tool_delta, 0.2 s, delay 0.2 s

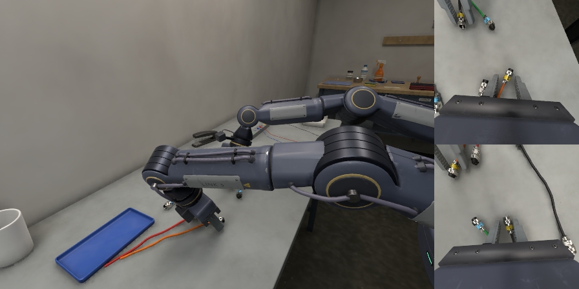R 28 410 635, -30 92 -26, -65 0 76, 27. L -16 410 460, 40 86 30, 60 0 -80, 36. Camera 1275, -1 40 92, 100 2 0

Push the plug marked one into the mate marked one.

R497500505500500500493 L497501505500500500501
